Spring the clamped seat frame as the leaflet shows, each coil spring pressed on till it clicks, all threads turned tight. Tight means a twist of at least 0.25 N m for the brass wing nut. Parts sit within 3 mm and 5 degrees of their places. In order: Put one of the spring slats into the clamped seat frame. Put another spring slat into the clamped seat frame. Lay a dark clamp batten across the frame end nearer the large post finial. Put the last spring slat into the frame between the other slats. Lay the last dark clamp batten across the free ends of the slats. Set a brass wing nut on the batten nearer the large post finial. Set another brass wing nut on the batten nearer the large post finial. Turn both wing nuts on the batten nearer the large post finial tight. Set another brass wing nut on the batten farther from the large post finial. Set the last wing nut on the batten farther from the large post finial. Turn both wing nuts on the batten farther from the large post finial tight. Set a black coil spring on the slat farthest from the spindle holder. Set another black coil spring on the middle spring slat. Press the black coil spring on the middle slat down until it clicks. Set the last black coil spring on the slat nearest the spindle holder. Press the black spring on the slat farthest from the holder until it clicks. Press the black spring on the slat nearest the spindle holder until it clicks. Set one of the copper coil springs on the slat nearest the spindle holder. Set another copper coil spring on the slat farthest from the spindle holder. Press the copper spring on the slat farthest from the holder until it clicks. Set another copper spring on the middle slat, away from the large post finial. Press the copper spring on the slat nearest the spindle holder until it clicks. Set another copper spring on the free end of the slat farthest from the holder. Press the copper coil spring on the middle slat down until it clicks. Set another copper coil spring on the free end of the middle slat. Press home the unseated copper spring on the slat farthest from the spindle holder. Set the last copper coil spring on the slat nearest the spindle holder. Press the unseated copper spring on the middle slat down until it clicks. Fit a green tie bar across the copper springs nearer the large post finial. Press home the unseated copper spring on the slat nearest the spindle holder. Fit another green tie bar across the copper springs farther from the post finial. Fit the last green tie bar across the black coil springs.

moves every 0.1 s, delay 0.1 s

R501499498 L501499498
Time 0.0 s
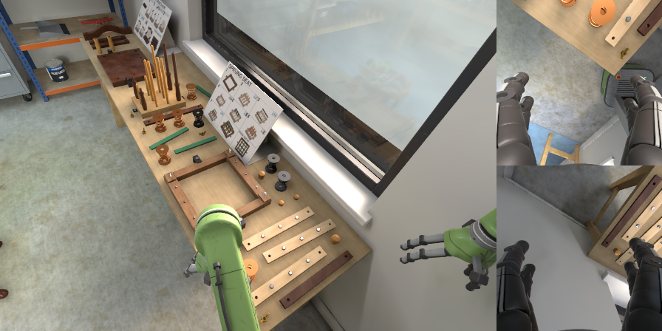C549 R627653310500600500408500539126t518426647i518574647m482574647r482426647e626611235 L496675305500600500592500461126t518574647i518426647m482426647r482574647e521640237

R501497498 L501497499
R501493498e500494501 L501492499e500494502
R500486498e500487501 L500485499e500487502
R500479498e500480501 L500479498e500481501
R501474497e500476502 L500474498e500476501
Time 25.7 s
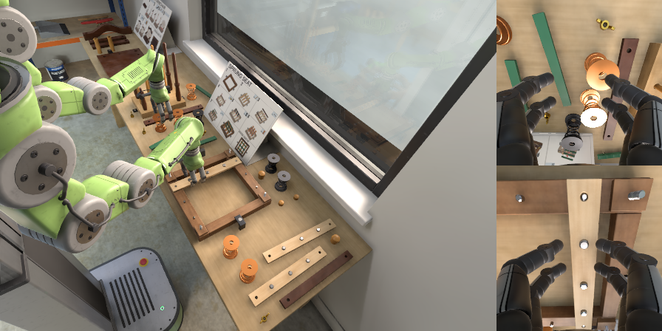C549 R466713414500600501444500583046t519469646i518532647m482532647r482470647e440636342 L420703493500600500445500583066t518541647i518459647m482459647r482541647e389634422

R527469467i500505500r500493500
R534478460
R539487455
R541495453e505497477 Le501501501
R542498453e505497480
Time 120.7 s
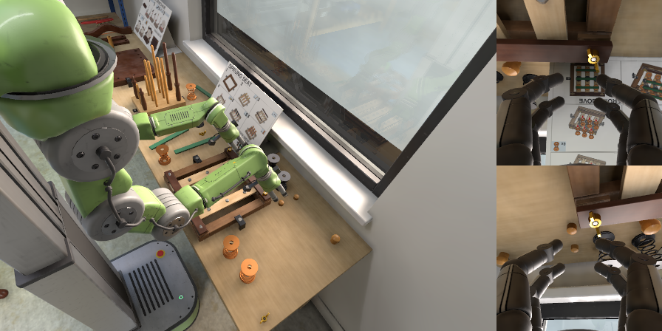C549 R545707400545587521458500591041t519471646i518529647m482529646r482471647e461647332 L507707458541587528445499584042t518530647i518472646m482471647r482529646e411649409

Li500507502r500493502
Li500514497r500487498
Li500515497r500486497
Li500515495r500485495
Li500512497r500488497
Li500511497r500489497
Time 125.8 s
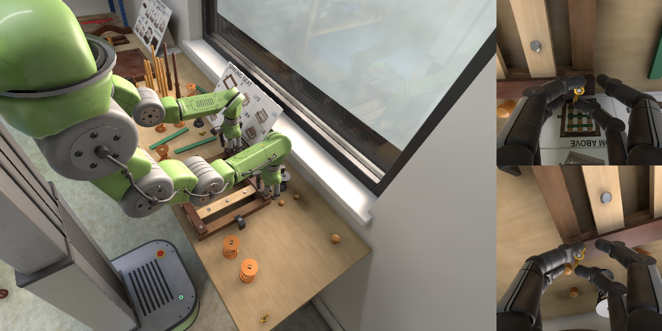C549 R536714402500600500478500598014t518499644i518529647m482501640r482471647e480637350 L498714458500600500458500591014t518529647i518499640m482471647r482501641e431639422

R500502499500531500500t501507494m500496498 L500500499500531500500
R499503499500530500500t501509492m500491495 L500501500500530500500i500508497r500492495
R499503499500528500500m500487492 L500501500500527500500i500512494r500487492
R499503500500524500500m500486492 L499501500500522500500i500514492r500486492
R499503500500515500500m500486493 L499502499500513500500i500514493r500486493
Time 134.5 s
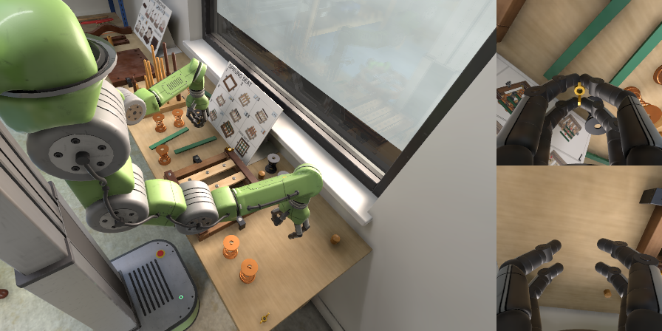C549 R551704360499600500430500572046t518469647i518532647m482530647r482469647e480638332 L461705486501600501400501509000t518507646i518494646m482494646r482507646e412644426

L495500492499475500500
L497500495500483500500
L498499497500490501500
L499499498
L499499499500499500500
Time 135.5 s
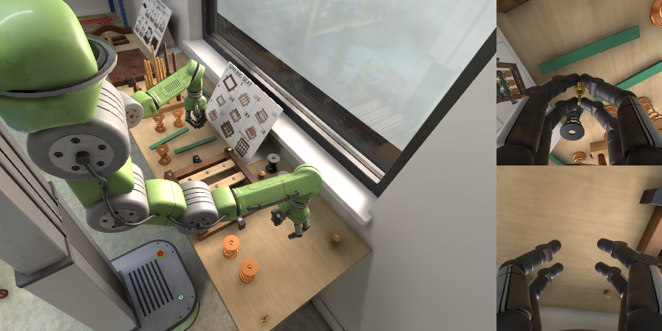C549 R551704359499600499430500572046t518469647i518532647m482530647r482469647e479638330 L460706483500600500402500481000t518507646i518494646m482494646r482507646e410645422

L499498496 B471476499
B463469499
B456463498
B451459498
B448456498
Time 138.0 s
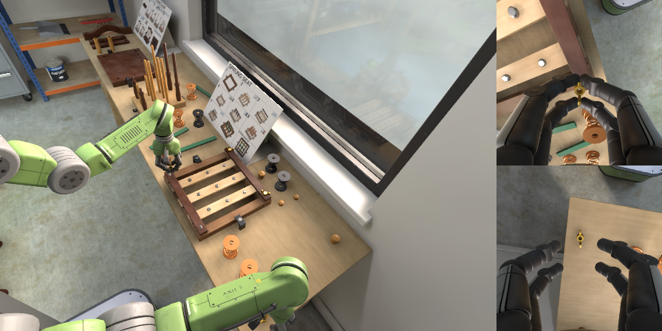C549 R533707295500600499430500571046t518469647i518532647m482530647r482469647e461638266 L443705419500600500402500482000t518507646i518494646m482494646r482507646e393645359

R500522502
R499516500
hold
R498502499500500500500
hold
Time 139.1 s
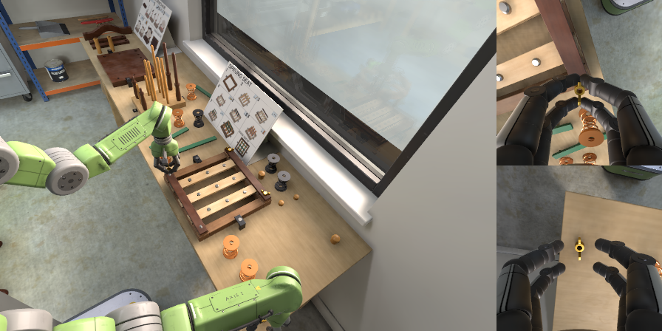C549 R533723295499600500430500571037t518474646i518527647m482526647r482473647e464640268 L440709419500600500402500480000t518507646i518494646m482494646r482507646e392646358

R499510499t500505500i500495500m500495500r500505500 L499501499
R499506499t500505500i500495500m500495500r500505500
Rt500505500i500495500m500495500r500505500
R499500500t500505500i500495500m500495500r500505500
Rt500505500i500495500m500495500r500505500
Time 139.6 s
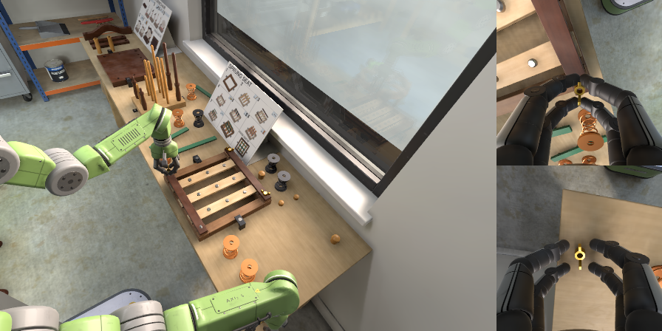C549 R533727295500600500430500572023t518481646i518521647m482520647r482479647e464641268 L440710419500600500402500480000t518507646i518494646m482494646r482507646e392646358

Rt500505500i500495500m500495500r500506500
Rt500505500i500495500m500495500r500506500
Rt500505500i500495500m500495500r500506500
Rt500505500i500495500m500495500r500506500
Rt500505500i500495500m500495500r500506500
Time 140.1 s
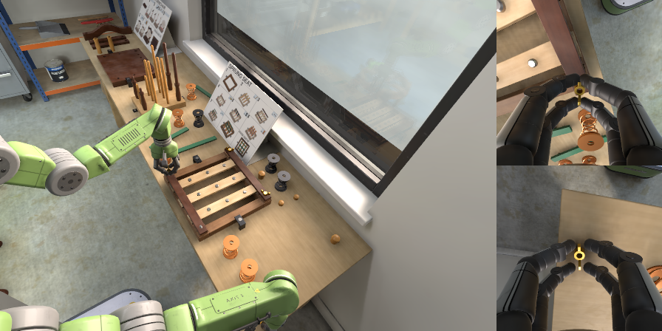C549 R533727295500600500430500572007t518490646i518513647m482512647r482488647e464641268 L440710419500600500402500480000t518507646i518494646m482494646r482507646e392646358

Rt500505500i500494500m500494500r500506500
Rt500504500i500494500m500494500r500505500
Rt500505498i500491496m500491496r500509496
Rt500515491i500477486m500477486r500524486
Rt500524484i500465476m500465475r500536475
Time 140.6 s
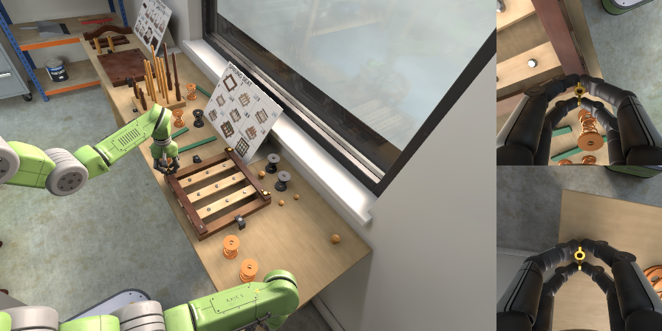C549 R533727295500600500430500572000t518493647i518509647m482508647r482492648e464641268 L440710419500600500402500480000t518507646i518494646m482494646r482507646e392646358

Rt500526483i500464475m500463474r500537473
hold
Rr500536474
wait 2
R499498499
R499494499
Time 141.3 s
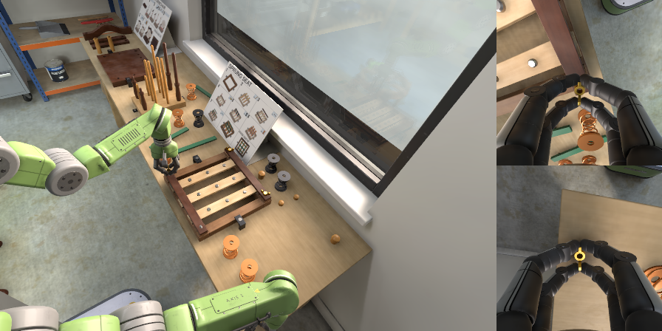C549 R533727295500600500430500572000t518495646i518508646m482507646r482494646e464641268 L440710419500600500402500480000t518507646i518494646m482494646r482507646e392646358

R498488500
R495477505
R489467511500499500500
R481458521
R474456529500499501500 Lt500475485i500537474m500536473r500464474
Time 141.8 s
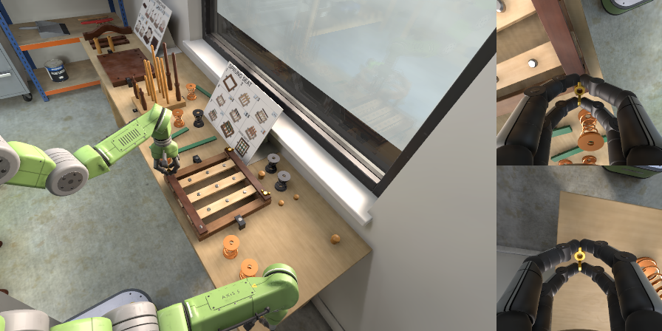C549 R530716298501600500430501571000t518495646i518508646m482507646r482494646e458641268 L440710419500600500402500480000t518507646i518494646m482494646r482507646e392646358

R467462537500498501500
R461472543500498501500
R458484547500498501500
R457492548500498501500
R457498548500498501500
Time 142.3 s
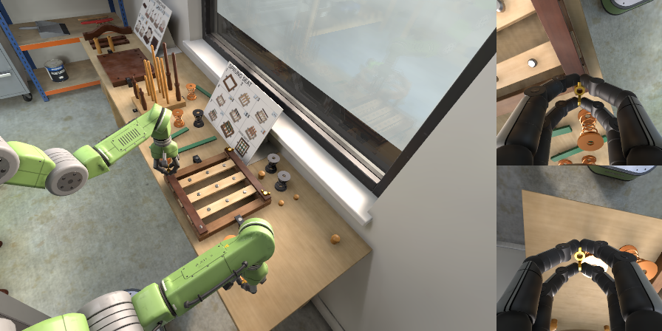C549 R513702320501600500428501569000t518495646i518508646m482507646r482494646e451640273 L440710419500600500402500480000t518507646i518494646m482494646r482507646e392646358

R457499547501498501500
R457500547501498501500
R457500547501498500500
R458501546501498500500
R460503544501498501500
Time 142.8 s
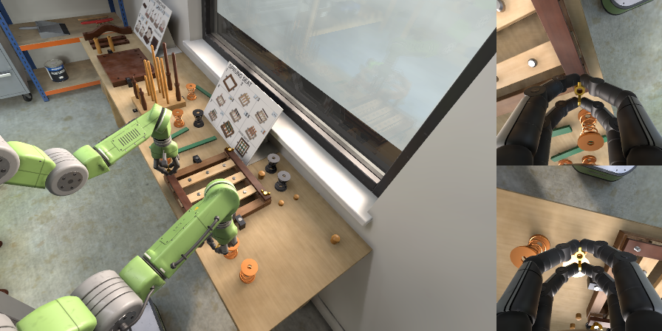C549 R492702345501600499425501566000t518495646i518508646m482507646r482494646e447639283 L440710419500600500402500480000t518507646i518494646m482494646r482507646e392646358

R466510538501498501500
R473517530
R482518520
R489514511501499500500
R495507504
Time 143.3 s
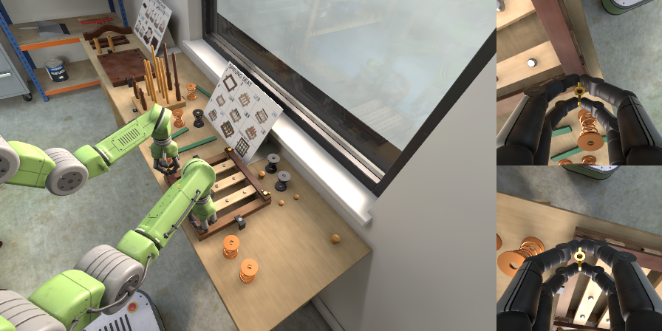C549 R478708362500600499424501565000t518495646i518508646m482507646r482494646e446637292 L440710419500600500402500480000t518507646i518494646m482494646r482507646e392646358

hold
hold
R500500498
hold
R501502498499500501500 L500502499499500500500
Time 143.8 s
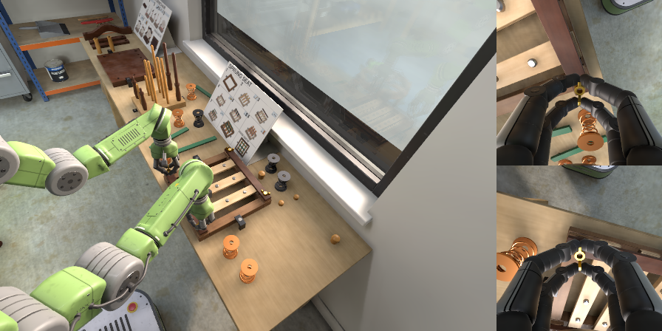C549 R477710363500600500423500564000t518495646i518508646m482507646r482494646e446638292 L440710419500600500402500480000t518507646i518494646m482494646r482507646e392646358

R502504498499500502500 L500504499498500500500
R501504499499500502500 L500504499
R500504499 L500503499
R499502498 L500501498
R499500498 L499500497
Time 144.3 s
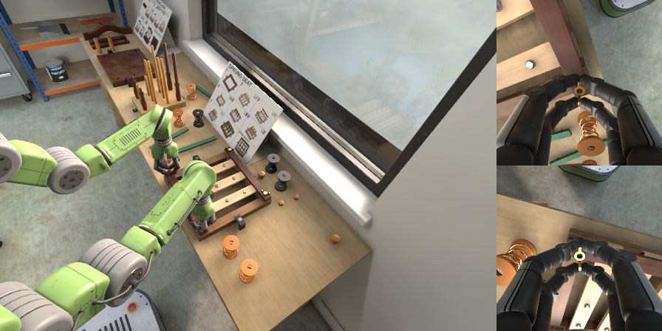C549 R478712362498600498423500564000t518495646i518508646m482507646r482494646e447637294 L440712419500600498402500480000t518507646i518494646m482494646r482507646e392646359

R499500497 L500499497
R501501498 L501500498
R501501499 L502501499
R501502500 L501501500
R500502500 L499501500
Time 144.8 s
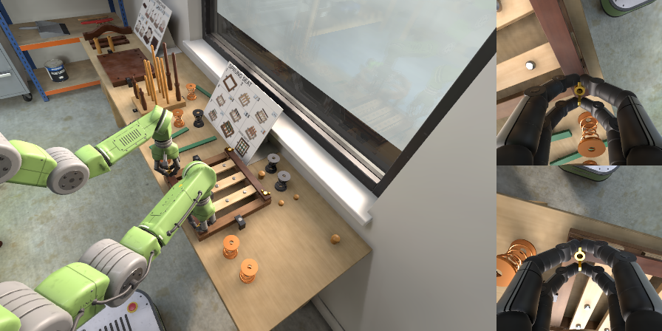C549 R478712363498600499423499564000t518495646i518508646m482507646r482494646e447637294 L441712419500600498402500480000t518507646i518494646m482494646r482507646e393646359

R499501500 L498501500
R499500499 L499500499
R499500497500503500500 L500500498500502499500
R500499498500516500500 L500499498500515499500
R500499498500530500500 L499499498500530500500
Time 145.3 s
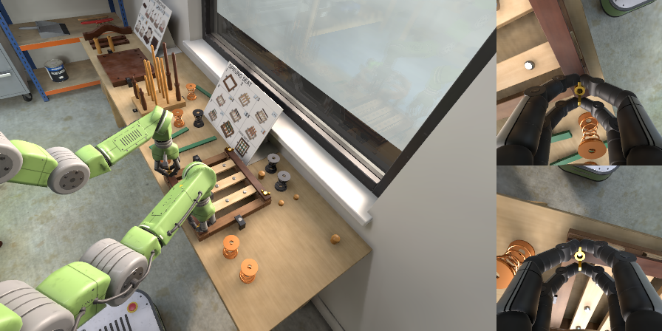C549 R478713363498600499424500565000t518495646i518508646m482507646r482494646e447637294 L440713419500600498402500481000t518507646i518494646m482494646r482507646e392646359

R500499498500537500500 L499498498501538500500
R500499498500536501500 L499498498500537500500
R500499498500524501500 L499498498500524500500
hold
hold
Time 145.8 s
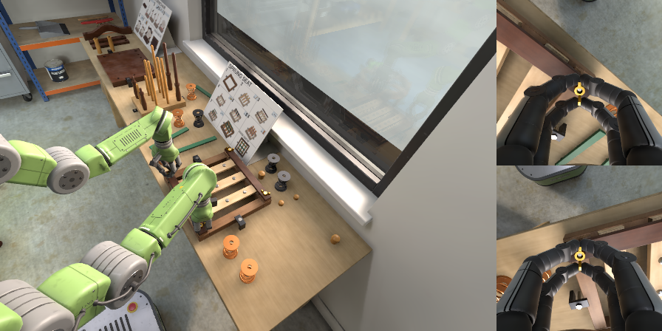C549 R478713363497600500469499595000t518495646i518508646m482507646r482494646e447638293 L440713419500600498406501535000t518507646i518494646m482494646r482507646e392646359

R500499498500500500500t500524484m500464474r500535475
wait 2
R500500498t500519489i500472483m500471482r500528483 L499499498t500481489i500529482m500529482r500472483
Rt500507497i500490496m500489496r500510496 Lt500493497i500511495m500511495r500489495
Rt500499500i500501500m500501500r500499500 Lt500501500i500499500m500499500r500501500
R500499498500500499500t500499500i500501500m500501500 L500498498501499500500t500501500i500499500
R499499497502500493500t500498500i500501500m500501500r500499500 L500498497507499498500t500502500i500499500m500499500r500501500
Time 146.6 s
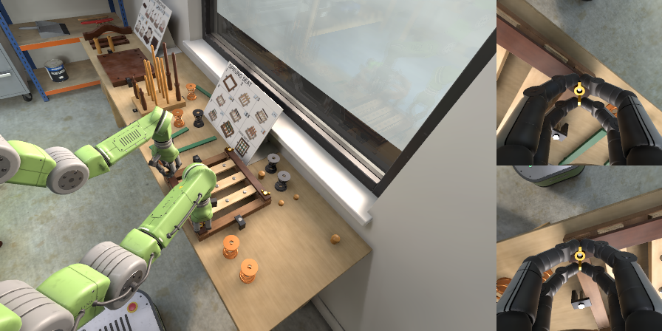C549 R478713362498600500469499595001t518493646i518510647m482509647r482492647e447638293 L440713419500600499407501536001t518509646i518492647m482492647r482509646e392646359

R498498496505500485500t500498499i500501499m500501499r500498499 L501498496514500496500t500502499i500499499m500499499r500501499
R497498495506500482500t500494500i500505500m500505500r500494500 L501497495518500495500t500505499i500493499m500494499r500505499
R497497495507500481500t500488500i500511499m500511499r500488500 L501496494519500494500t500512500i500488500m500488500r500512500
R498498495507500482500t500484501i500518499m500518499r500484501 L501496495519500494500t500518500i500483500m500483500r500519499
R499499496507500482500t500485501i500516500m500516500r500484501 L502498495518500494500t500514501i500485501m500484501r500515501
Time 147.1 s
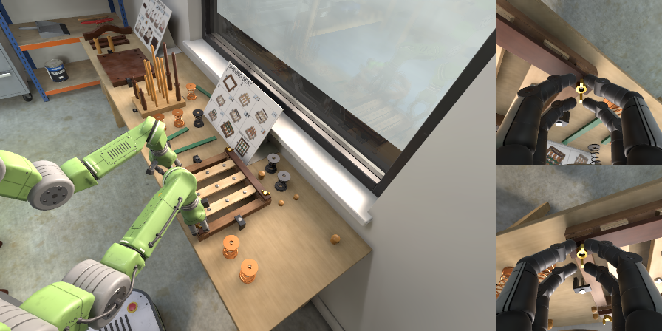C549 R478712361521598506469500595013t518486646i518516647m482515647r482487646e439643285 L441712418507598521406499535013t518515646i518486646m482487646r482515646e384650348

R499499497506500482500i500509500m500509500r500489500 L502499496518500494500i500490500
R498499497506500484500 L502499496516500494500r500503501
R498498497504500490500 L501498497510500496500
R501498498 L501497499505500498500
R509498503i500499500 L502498508
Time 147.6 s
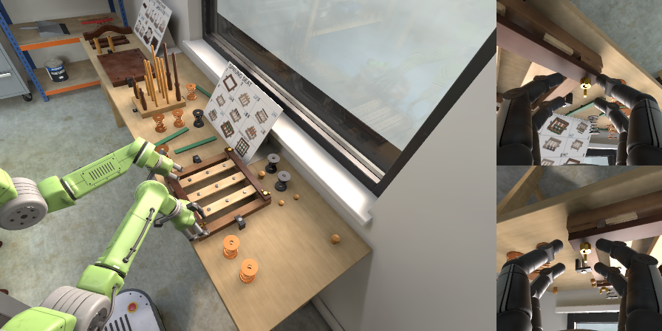C549 R478712360547587515469500595042t518472647i518530646m482529646r482471647e433648276 L442711417516587546406499535042t518529647i518471647m482472647r482529647e375652337

R517499506 L504500517
R522500502 L510500519
R522500493 L517499514
R516499483 L521498503
R506499476 L521498492
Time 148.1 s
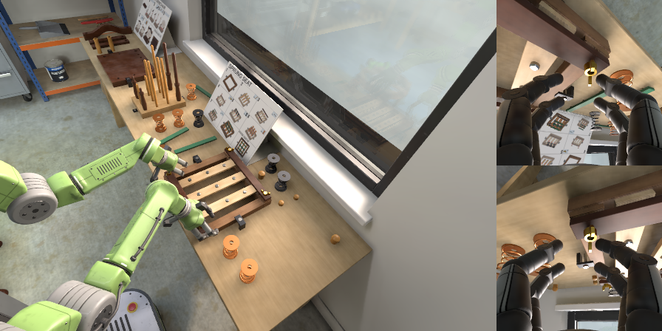C549 R487711360547587515469500595042t518471647i518530646m482529646r482471647e435647276 L448711425517587547406499535043t518529647i518471647m482471647r482529647e381651343

R495500475i500498500 L515498482
R486500479i500495500 L507499476t500496499
R478501489i500494499 L496499475t500494499
R474502498i500494499 L485501478t501493499
R477503509i500495499 L476502489
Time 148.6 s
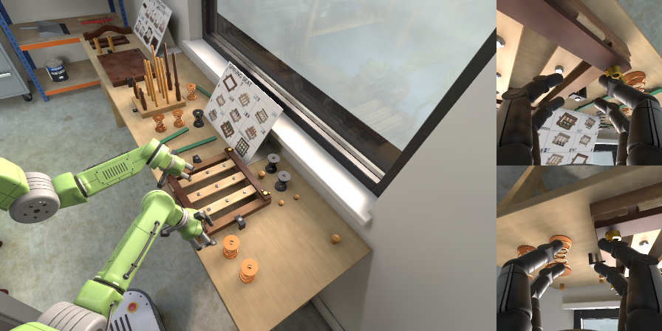C549 R483710353548586516470499596042t518471647i518530647m482529646r482471647e432649269 L452710416517586547407499536041t518528646i518471647m482471647r482529647e378652339

R485503518 L474501501t501500500
R499500525i500503501 L479500514t501503500
R511499523i500505502 L489501522t501505501
R520499513i500506502 L502501524t500507501
R525499502i500509502 L513500520t499508502
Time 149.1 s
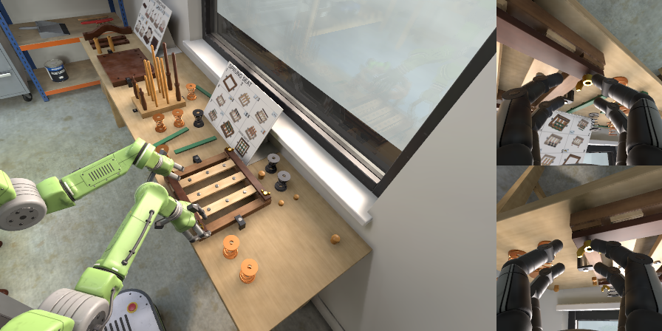C549 R479712360547587515469500595034t518471647i518522645m482529646r482471647e433647276 L443711419517587547406500535036t519523645i518471647m482471647r482529647e376652338

R521501488i500505501 L520499510
R514500479 L523499499t499503501
R502500475 L519499487t499499500
R491500476i500496500 L513498479
R481500484i500493499 L501499475t500495499
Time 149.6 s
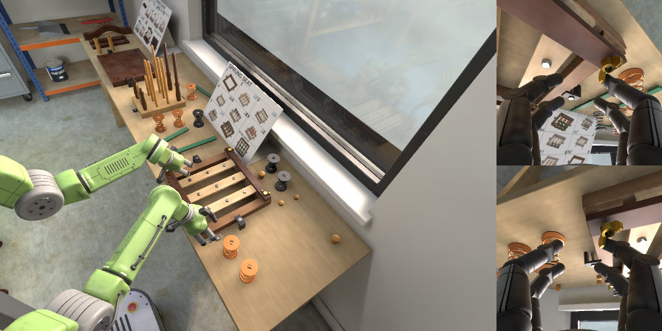C549 R487711356547587515469500595048t518471647i518536648m482529646r482471647e434648273 L452711423517587547406499535048t518535648i518471647m482471647r482529647e382651343

R474502492i500492498 L490500475t501493499
R474503503i500495499 L479501482t501492499
R478504512 L474501493t501497499
R492500523 L476501507t501500500
R505499525i500504501 L483501518t501503501
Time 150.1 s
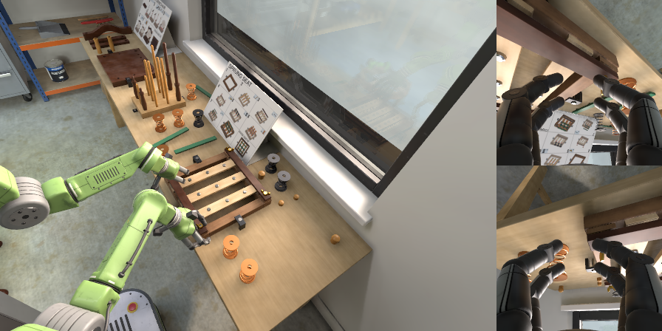C549 R478712355547587515470500595036t518471647i518524646m482529646r482471647e432648273 L446711414517586547406499535037t518524645i518471647m482471647r482529647e375652337

R517500518i500506501 L496501524t501505501
R523500508i500507501 L507501523t500506501
R524500495i500508501 L517500515500500500500t500506501
R518500484i500504501 L523499505
R508500476 L523498493t499502501
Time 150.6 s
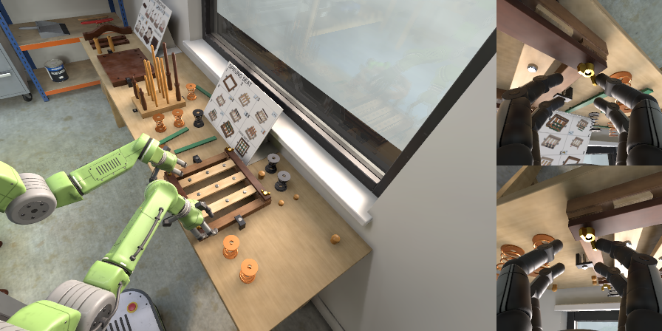C549 R485712361547587515469500595043t518471647i518531647m482529646r482471647e435647278 L446712424517587547406500535043t519530646i518471647m482471647r482529647e379651341

R497499475i500498500 L517498483t499499500
R486500480i500494499 L506499476t499496500
R478501487i500492499 L496499474t500493499
R473503497i500493499 L484501478t500492499
R475502508i500495500 L476502486t501494499
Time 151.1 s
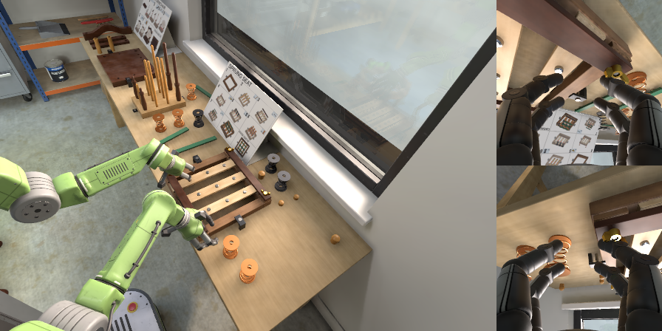C549 R483711353548586516470499596043t518471647i518531647m482529646r482471647e432649269 L452711416517586547407499536043t518529647i518471647m482471647r482529647e378652339

R483503516 L474501500
R498500525i500502501 L479501512
R511500522i500504501 L489501521t501504501
R520500515i500506501 L500501524t501505501
R524500502i500508502 L512500520t500507501
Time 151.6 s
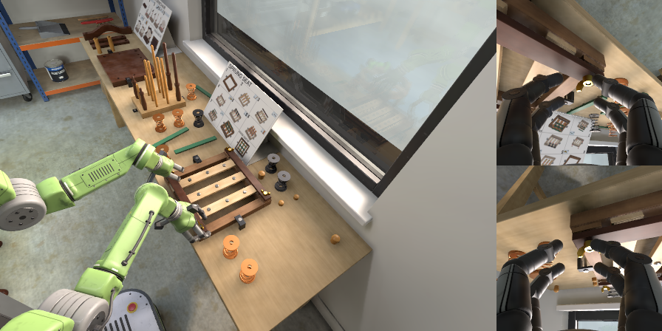C549 R479712360547587515469500595034t518471647i518522645m482529646r482471647e433648276 L443711418518587547406500535037t519523646i518471647m482471647r482529647e375652337

R523501490i500506501 L521499512t500506501
R514500479 L524499500
R503499475 L521499488t499500500
R491500477i500496499 L512499479t499497500
R482500482i500493499 L502499475t499495499
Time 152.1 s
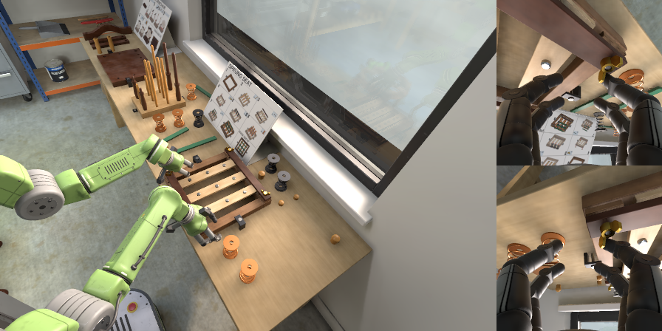C549 R487712355547587515469500595049t518471647i518537648m482529646r482471647e434649271 L452712422517587547406499535049t519536647i518471647m482471647r482529647e382651343

R475502492i500492498 L490500476t500493499
R473503502i500494499 L480501480t501492499
R478503513 L474502492t501496499
R490500522 L475501505
R505499524i500503501 L483501518t501503500
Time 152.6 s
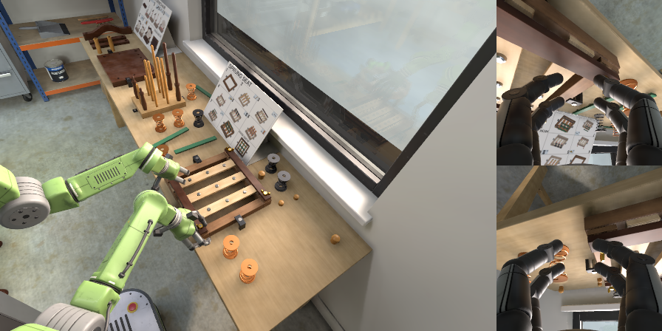C549 R478712354547587515470500595036t518471647i518524645m482529646r482471647e432649270 L447711414517587547406500535037t518524646i518471647m482471647r482529647e376652337

R515500520i500505501 L493501523t501505501
R521500509i500507502 L506501522t500506502
R524499499i500508502 L515499517t500507502
R515498492 L513496508
R505494493 L506492499
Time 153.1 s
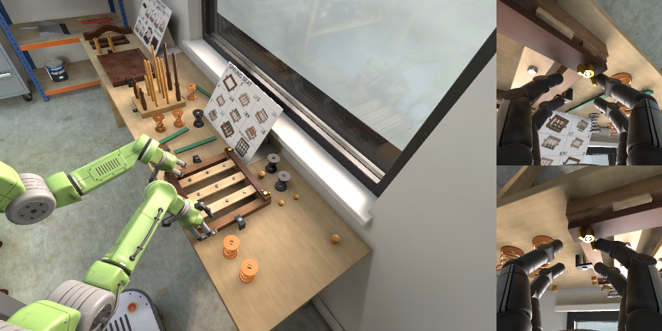C549 R486712361547587515469500595044t518471647i518532647m482529646r482471647e435647278 L446712424517587546406500535044t519531647i518471647m482471647r482529647e380651342

R498488495i500497500 L501487495t499499500
R498483497i500494500 L500483496t499497500
R499488498i500493499 L500488498t499496500
L500495499
Lt500498499
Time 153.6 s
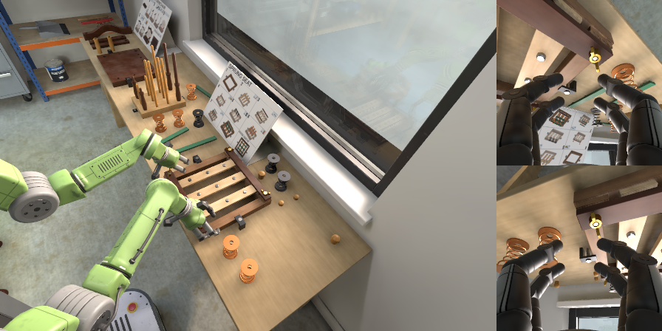C549 R486707359547587515469500595042t518471647i518530647m482529646r482471647e435647276 L447707424517587547406500535044t518531647i518471647m482471647r482529647e380651342

hold
Li500509500r500492500
Li500513498r500488499
R499499498 L499499498i500514497r500486497
Li500514496r500486496
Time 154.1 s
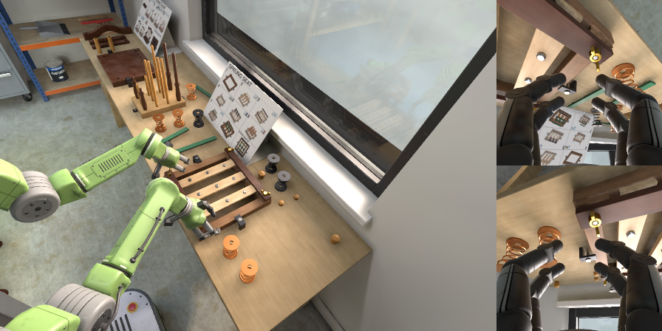C549 R486707360547587515469500595041t518471647i518529647m482529646r482471647e435647276 L447707424517587547406500535033t518529646i518480646m482471647r482521646e380651342

Li500512497r500487496
Li500511497r500488497
Li500511497r500489497
Li500510497r500490497
Lr500493497
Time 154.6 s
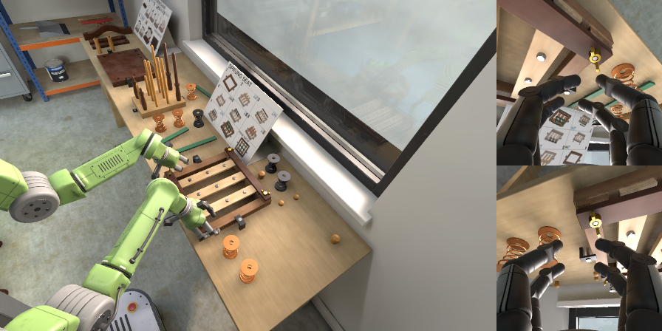C549 R486707360547587515469500595041t518471647i518529647m482529646r482471647e435647276 L447707424517587547406500535017t518529646i518496641m482471647r482505642e380651342

hold
hold
Rt500514501m500493502
Rt500519497m500487497
Rt500520496m500486497
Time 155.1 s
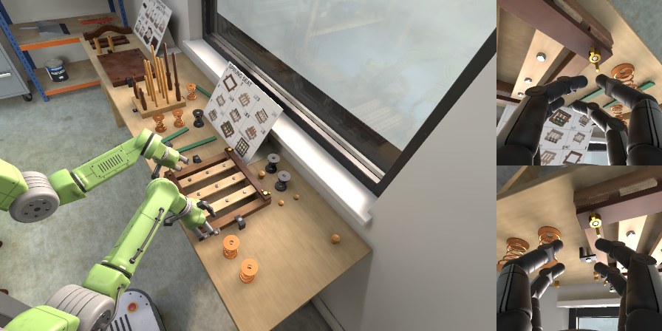C549 R486707360547587515469500595034t518478648i518529647m482526647r482471647e435647276 L447707424517587547406500535010t518529646i518502639m482471647r482498639e380651342

Rt500520493m500485495
Rt500514496m500488497
Rm500489497
Rm500490497
Rm500490497
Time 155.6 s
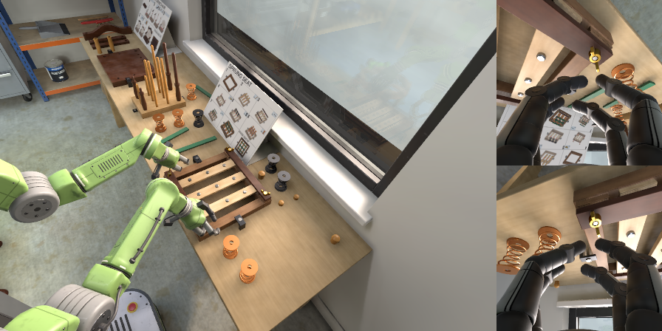C549 R486707360547587515469500595010t518503641i518529647m482506642r482471647e435647276 L447707424517587547406500535010t518529646i518503639m482471647r482498639e380651342

hold
hold
R497500501504520505500 L497500497493483498500
R494501503508540511500 L494501495485465495500
R492500505509550514500 L493501496482456494500
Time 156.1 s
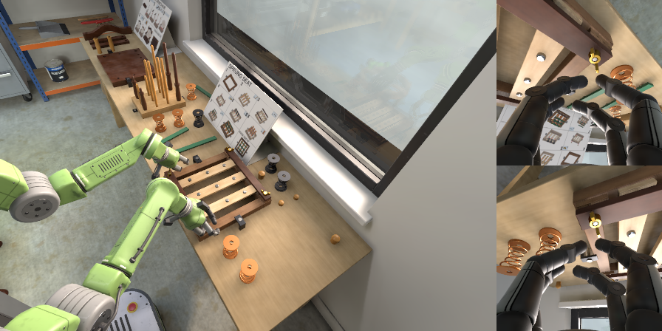C549 R485707360545588510487495599009t518503641i518529647m482498639r482471647e436646281 L446707423512589543402503520010t518529646i518503639m482471647r482498639e383650345

R492501503509551514500 L492503496481455494500
R493500503509551514500 L492502496481455494500
R493502502509548514500 L492501495482457494500
R496501502506533510500e510499513 L494500496487470496500e508495514
R497500499503518505500 L496500496493484498500
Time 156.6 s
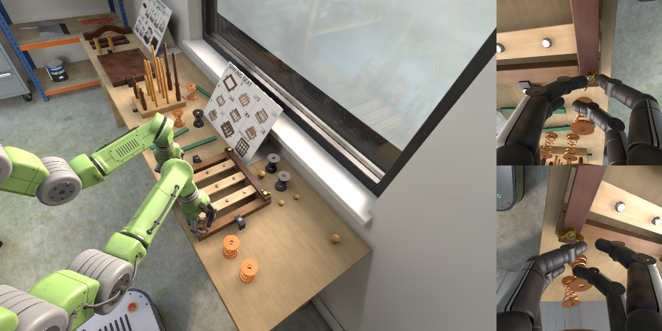C549 R482709362526596495564487576009t518503641i518529647m482498639r482471647e441641292 L443709421499598518414508450010t518529646i518503639m482471647r482498639e390648353

R499497497502507502500 L498499497496492499500
L499498498497494499500
L498500498498494499500
L498500499498494499500
L498500499497494499500
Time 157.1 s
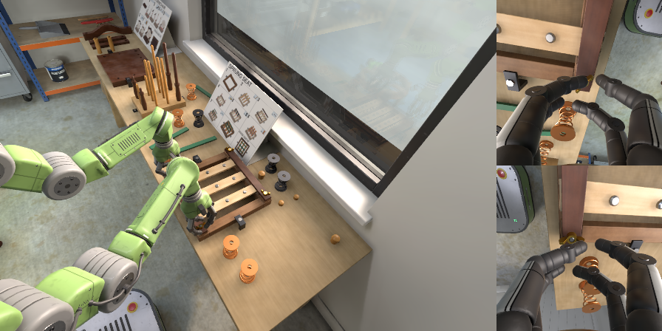C549 R481708362521598494576488564009t518503641i518529647m482498639r482471647e442642292 L441709420499600509425505434010t518529646i518503639m482471647r482498639e391647356

R499499499 L499499499497494500500
L499499498498494500500
L499499498498493499500
L498500498498493499500
L498500498497494499500
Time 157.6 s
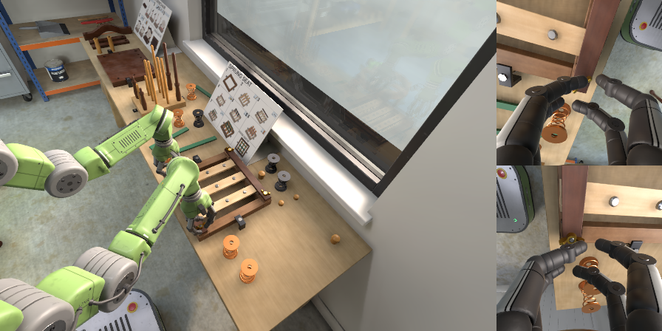C549 R481708362521598494576488564009t518503641i518529647m482498639r482471647e442642292 L441709419499600504433502426010t518529646i518503639m482471647r482498639e392647357

L498499498497494499500
L499499499498494499500
L499499499499496499500
hold
hold
